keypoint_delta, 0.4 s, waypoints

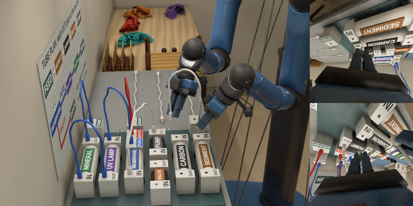R 44 683 1180, -33 87 -37, 72 -2 -69, 13. L 137 695 1128, -47 85 22, -46 -3 -89, 13. Base. Camera 848, -1 48 88, 100 3 0

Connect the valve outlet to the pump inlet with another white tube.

R458520434508499493490500510 L391507416513503516502502493 B500500500
